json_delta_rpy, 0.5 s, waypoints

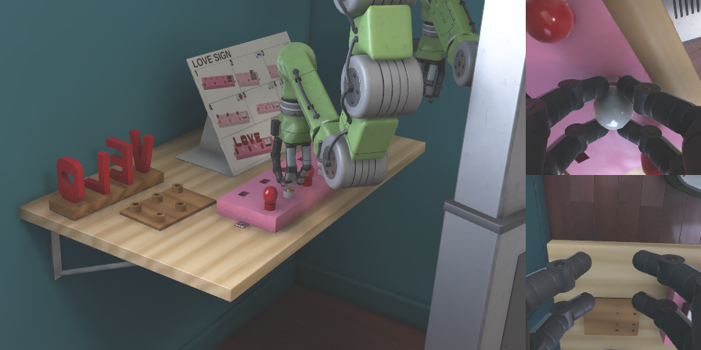R 405 -408 175, 0 0 -100, -35 94 0, 30, tips 18 -23 146, 18 23 147, -18 23 146, -18 -23 147. L 369 85 79, 0 1 -100, -95 31 0, 5, tips 19 10 146, 18 -12 146, -18 -11 146, -18 11 146. Base. Camera -723 1114 732, 69 -60 -40, -64 -76 4

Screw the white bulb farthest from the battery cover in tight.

{"right": {"position": {"x": -0.1, "y": -0.2, "z": -0.1}, "index": {"index_x": 0.0, "index_y": -0.3, "index_z": 0.0}, "middle": {"middle_x": 0.0, "middle_y": 0.9, "middle_z": 0.2}, "ring": {"ring_x": 0.0, "ring_y": -0.4, "ring_z": -0.3}}, "left": {"position": {"x": 0.1, "y": -0.2, "z": -0.5}, "rotation": {"roll": -0.3, "pitch": 0.2, "yaw": -66.7}, "grip": 0.00, "thumb": {"thumb_x": -1.0, "thumb_y": -6.2, "thumb_z": -2.9}, "index": {"index_x": 0.0, "index_y": 9.2, "index_z": -3.9}, "middle": {"middle_x": 0.0, "middle_y": 7.9, "middle_z": -2.9}, "ring": {"ring_x": 0.0, "ring_y": -7.6, "ring_z": -2.8}}, "base": {"forward": -0.1, "left": 0.1, "turn_left": 0.0}}
